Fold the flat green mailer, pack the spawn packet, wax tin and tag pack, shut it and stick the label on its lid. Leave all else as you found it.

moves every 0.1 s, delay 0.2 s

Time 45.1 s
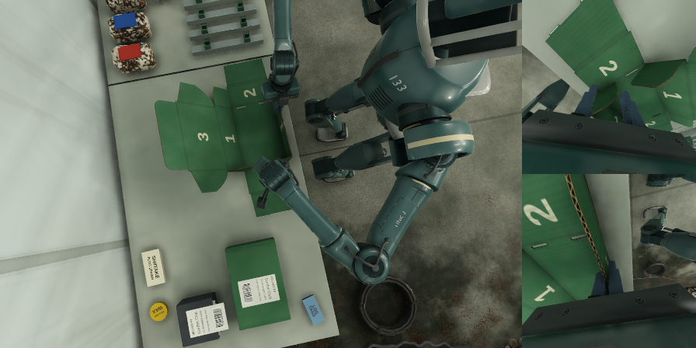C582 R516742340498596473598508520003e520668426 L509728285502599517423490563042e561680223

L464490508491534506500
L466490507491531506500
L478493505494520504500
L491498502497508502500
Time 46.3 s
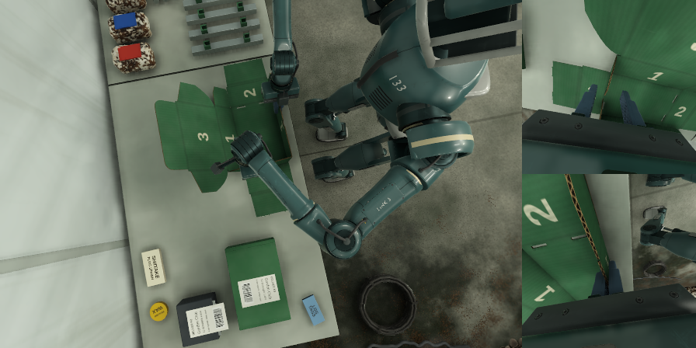C582 R516742339498596473598508520003e520668426 L490721289494600498479500598042e545675237

R505504484 L500505485500501498484
R504503489 L499518491
R503503495 L498532497e500509499
L498540501
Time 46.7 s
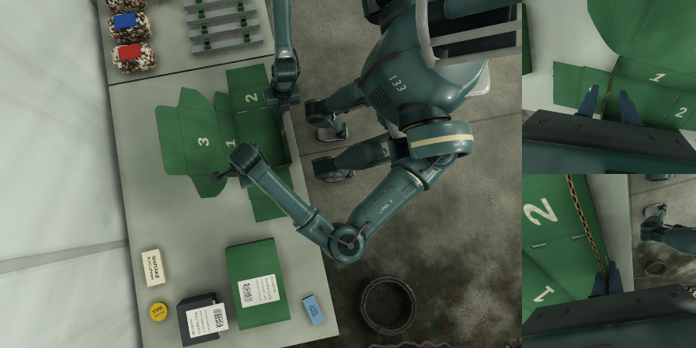C582 R517742334498596473598507519003e518668421 L490723283497600499480500598033e548676234

L498537502
L499524501
hold
hold
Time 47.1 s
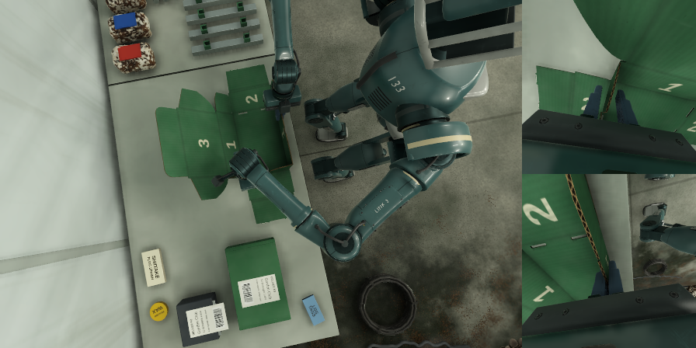C582 R517742333498596473598507520003e518669420 L489738283497600499480500598026e548681234

L500500500500500500474
hold
hold
hold
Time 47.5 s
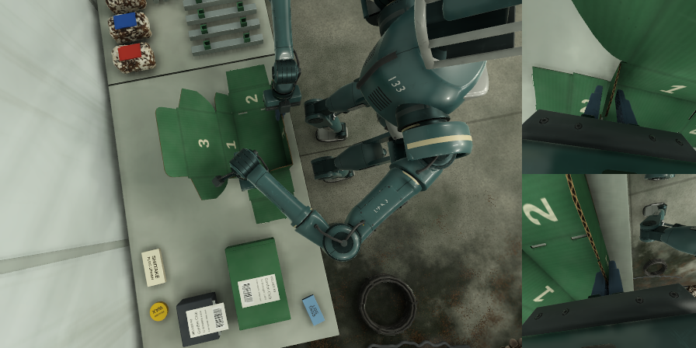C582 R517742333498596473598507520003e518669420 L489739283497600499480500598020e548682235

hold
hold
L500500499500500501500
L501501499499500506500
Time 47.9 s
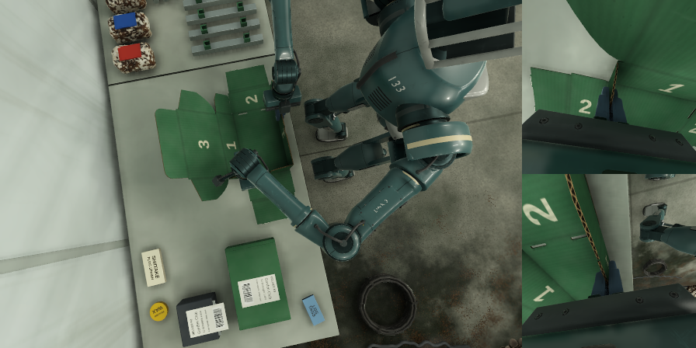C582 R517742333498596473598507520003e518669420 L489739284497600499480500598003e548682235

L503502500497500512500
L505502500496500515500
L505503500496500515500
L505503500497500514500
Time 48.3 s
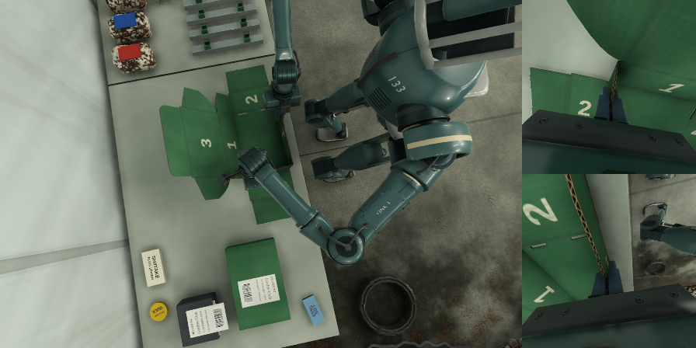C582 R517742333498596473598508520003e518669420 L490739284486599497480500598002e550682232

L505504500497500514500
L505504500497500514500
L505505500496499514500
L504505500496499513500
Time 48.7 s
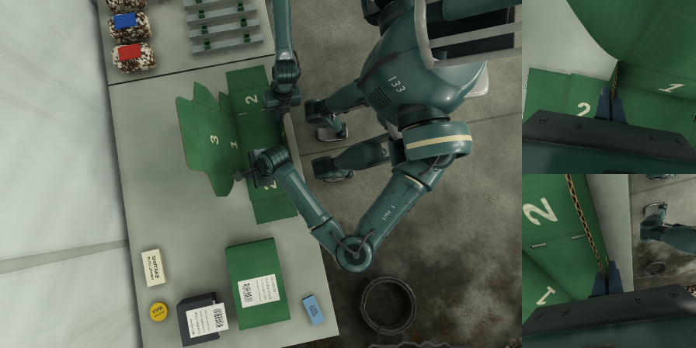C582 R517742333498596473598508520003e518669420 L492740284465593493480499598002e555683228

L504506500497500513500
L504508500497500513500
L504509500496500514500
L504510500496500513500
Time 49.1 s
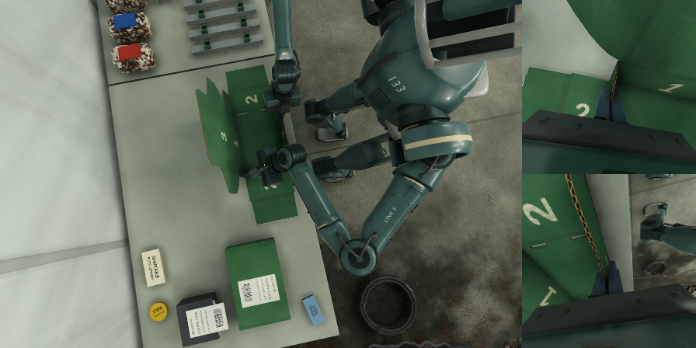C582 R517742333498596473598508520003e518669420 L494741285446584490480499598002e559685225

L504511500497500511500
L503509499498500506500
hold
hold
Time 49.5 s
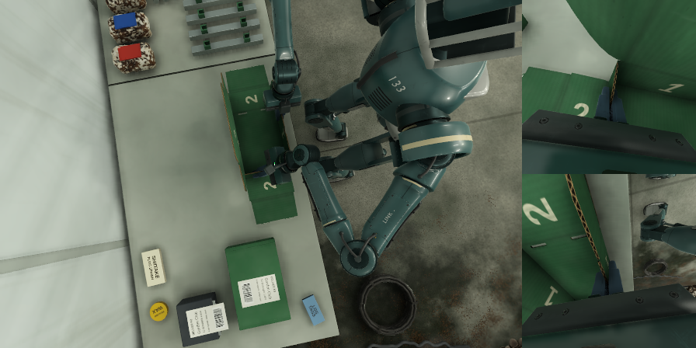C582 R517742333497596473598508520003e518669420 L495742285431571486480500598002e561689224

hold
R501503501501500496500
R501503501501500495500e499501497
R501503500501500494500
R501503500501500494521
R501501500501500495500
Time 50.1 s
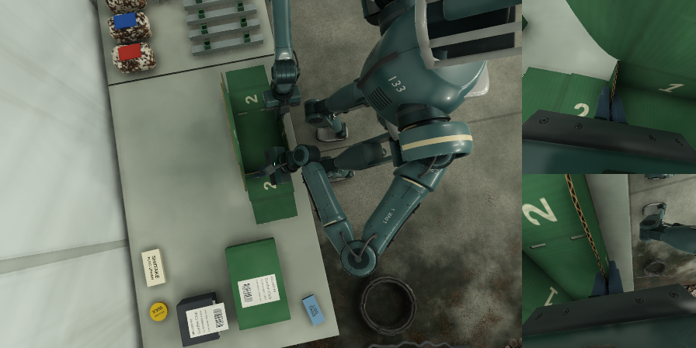C582 R517742333499596473598506520003e518669420 L495742285431571487481500598002e561689224

R501500500501500496500
R500497500
R500493501
R498476505
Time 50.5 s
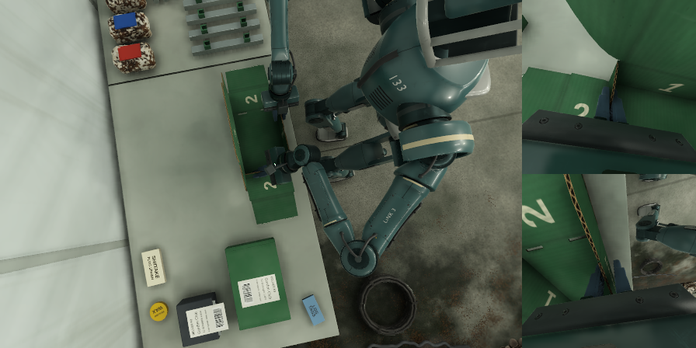C582 R517743333504597474598501520022e517669419 L495742285431571487480500598002e561689224

R496459510499500500476
R488458518497500499500
R479468525493499498500
R470483531489499497500
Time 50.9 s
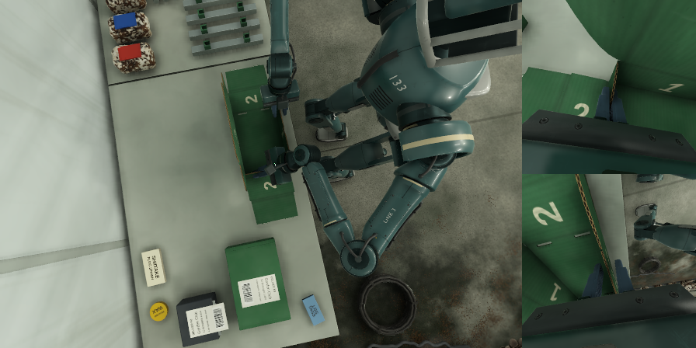C582 R517733335505596474598501520018e519665423 L495742285431571487480500598002e561689224

R465494535487499497500
R462500536486498496500
R461502535485498496500
R459506531486497497500
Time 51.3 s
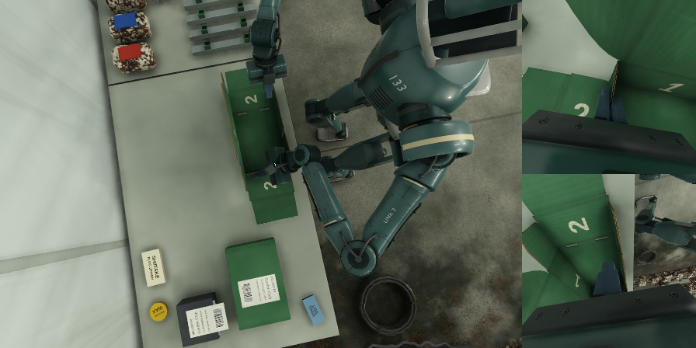C582 R506724348508592461598500521000e526668440 L496742285431571486480500598002e561689224

R457511524487496498500
R455518514489494498500
R454524505492493498500
R456526500494492498500
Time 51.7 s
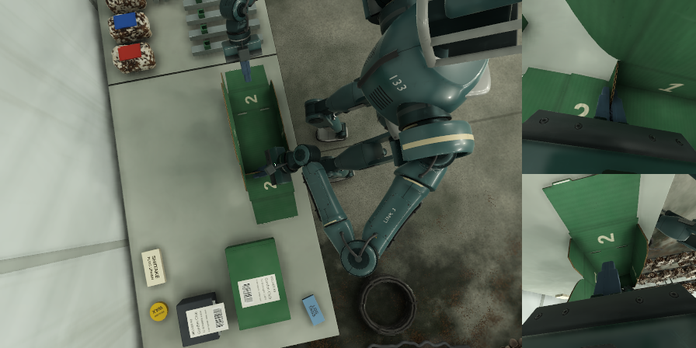C582 R489726361514581444597500525000e530678448 L496742285431571486480500598002e561689224

R459526498495493498500
R471519497497495499500
hold
R497501498500499501500
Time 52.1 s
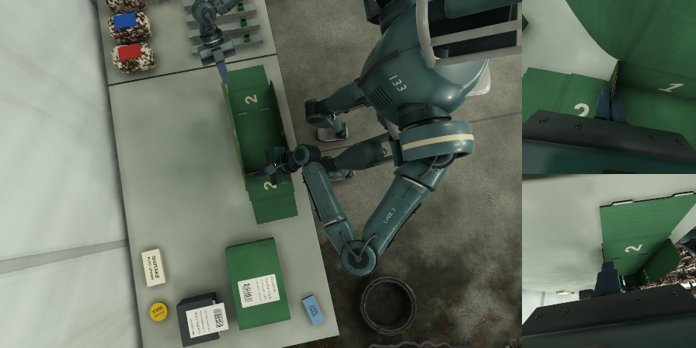C582 R473735363523575437594500534000e523687433 L496742285431571486480500598002e561689224

R499500500500500501500
hold
R500500499
R502502489500499500500
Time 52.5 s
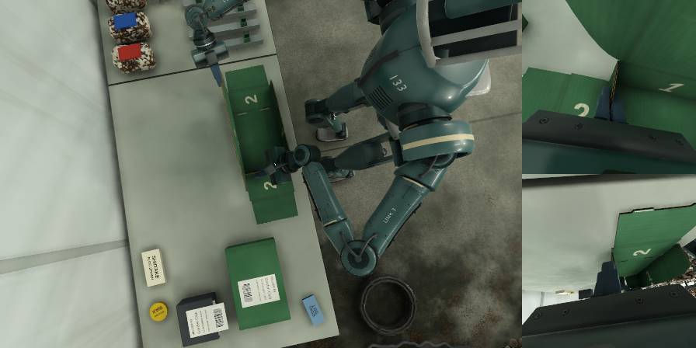C582 R468738362525573436593500537000e521689429 L496742285431571486480500598002e561689224

R505505476500497500500
R515507475500498500500e498499498
R527507486499502499540e508501521
R534507493498507499540e515503535
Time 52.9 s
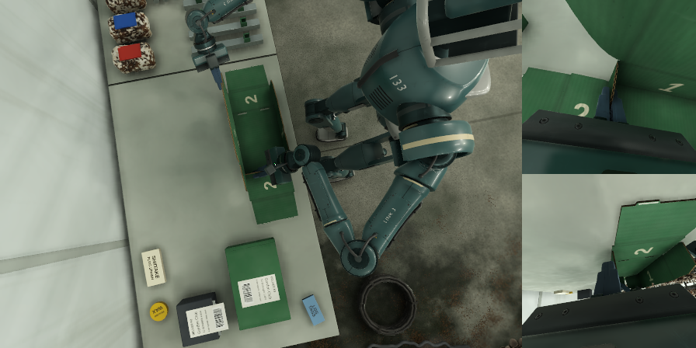C582 R469739358526573437592501539000e520689426 L496742285431571486480500598002e561689224

R535509489497510499540e516503533
R533511482498511499540e513503524
R530510476499511499540e508502514
R526507470499510499534e502499504
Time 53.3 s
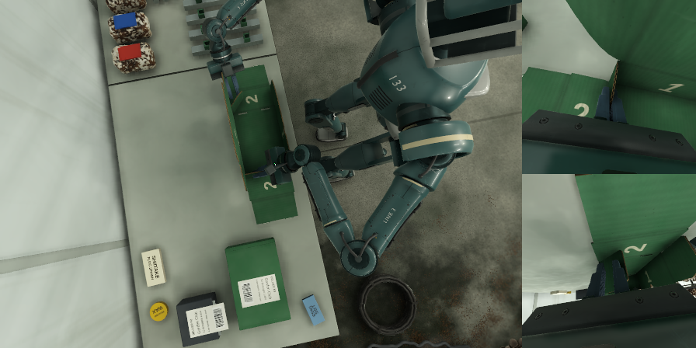C582 R479741353523572434594501533014e525690437 L496742285431571487481500598002e561689224

R521505467500510500500
R512503465501513500500
R505502464502516500500
R497500468502519500500
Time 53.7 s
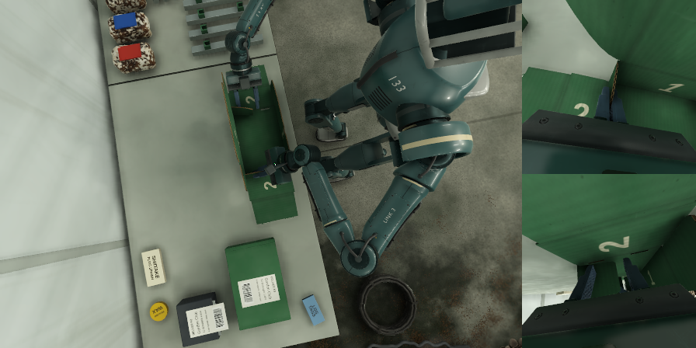C582 R492745341511571430599501516055e526689440 L496742285431571486480500598002e561689224

R493500473502519500500
R493500483501514500500
R496500492
hold
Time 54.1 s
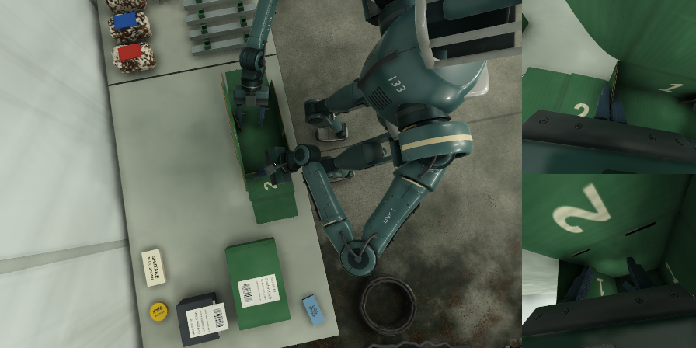C582 R492746328493573432600501491062e521681431 L496742285431571486480500598002e561689224

R499500500500500499460
R505495510501495499460
R514488525503488500460
R513485536505483500460
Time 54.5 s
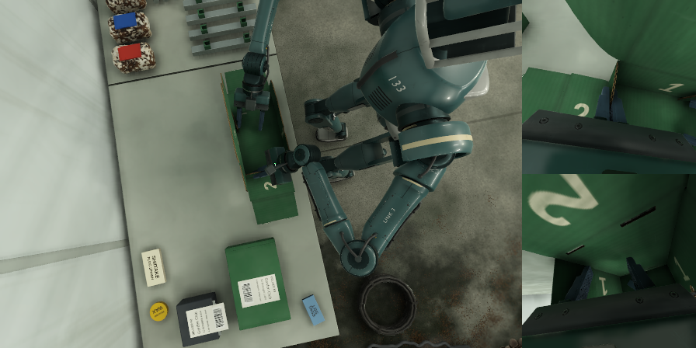C582 R491745326490573432599500485058e520679429 L496742285431571486480500598002e561689224

R505486538507482500460
R492491537509483500500
R481494537510485501500
R484499540510488501500
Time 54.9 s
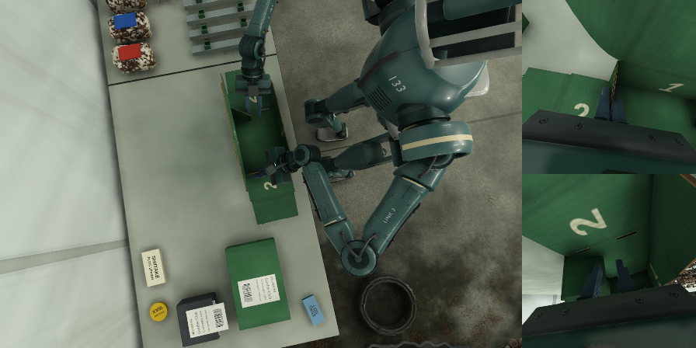C582 R495740338503577437600501506022e525679439 L496742285431571486480500598002e561689224

R497503544510491502500e509491514
R515505544509494502500e516488524
R529506542508495502500
R541507534507495501500
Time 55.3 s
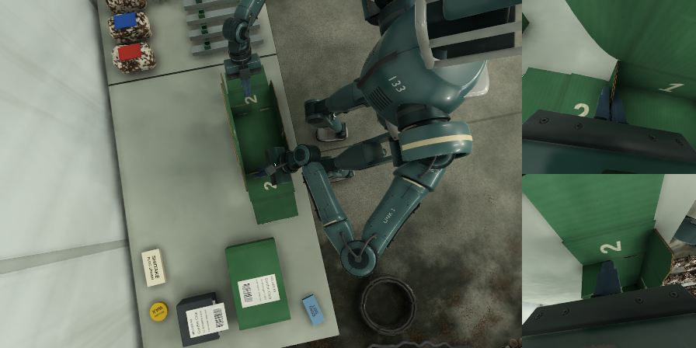C582 R491739355512585449597501524000e527677443 L496742285431571486480500598002e561689224

R548506524506495501500
R544506505504496500500
R531505485502497500500
R509504474501499500500
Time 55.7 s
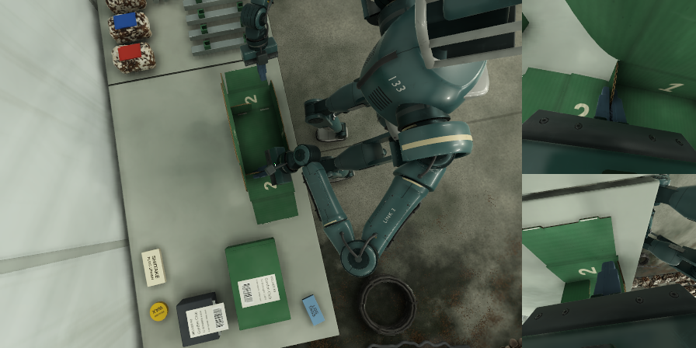C582 R506741369512590459595501530000e536674455 L496742285431571486480500598002e561689224

R488502472501501500500
R473500473500505500500
R467499473500507500500e480496472
R472499468500508500500
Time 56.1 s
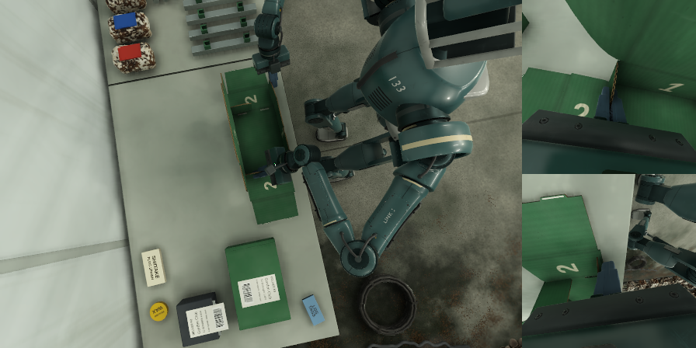C582 R512743362512591461595501532000e532674450 L496742285431571486480500598002e561689224

R481499462500508500500
R497499459
R510500460
R523501465
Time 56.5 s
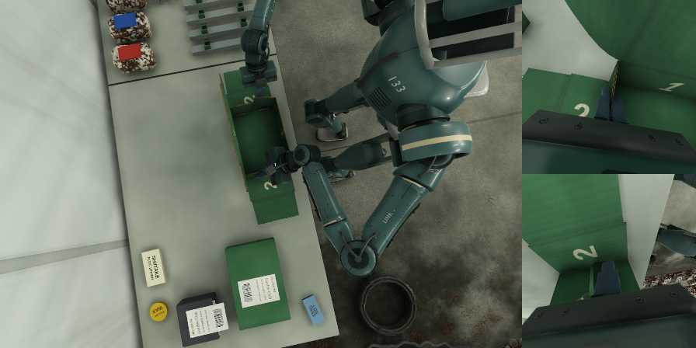C582 R502742349509591460598500522000e524673437 L496742285431571486479500598002e561690224

R532501473
R526501485500501500500
R513501494
L500508499
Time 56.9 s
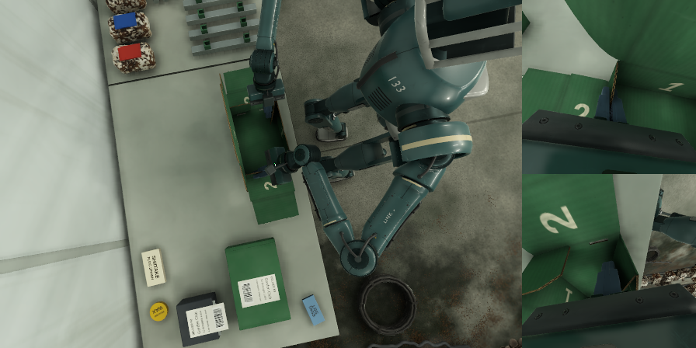C582 R509742334508591460598500521000e520672427 L496742285431571486479500598002e561690224

R500501500
R487500507
R470499516
R465498529
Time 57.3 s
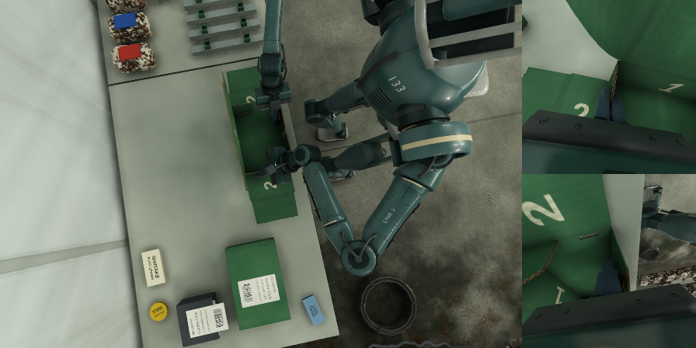C582 R513742333508591460598500520000e519672426 L496742285431571487481500598002e561689224

R474499539e512501529
R487499542502496501500e513497528
R496498539505491503500e512494523
R498497531511483506500e505490508
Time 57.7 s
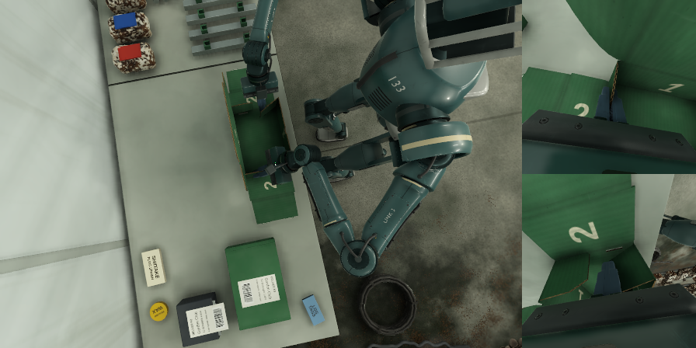C582 R502742344508591460598500520000e522673433 L496742285431571487481500598002e561689224

R494495523516475509500e497484491
R491493518519471510500
R490493517519470510500
R489494519515468509500
